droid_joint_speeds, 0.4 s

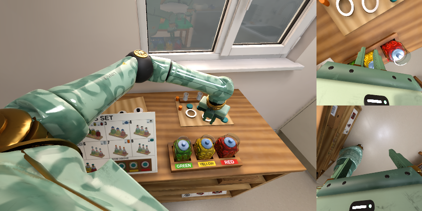R joints 41 85 -43 114 118 -106 61, 358 -444 235, 0 0 -100, 0 -100 0, 110. L joints 90 16 -105 75 107 -81 84, 546 73 174, 15 -2 -99, -3 -100 1, 24. Torso joints 424. Base. Head 36 45. Camera 105 48 644, 57 42 -71, 59 -81 0

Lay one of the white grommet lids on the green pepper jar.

[0.01, 0.01, 0.00, 0.01, 0.01, -0.01, 0.00, 0.00, 0.04, 0.54, -0.03, 0.14, 0.06, 0.05, -0.38, 0.79, -0.004, 0.000, 0.000, 0.000, 0.00, 0.00]
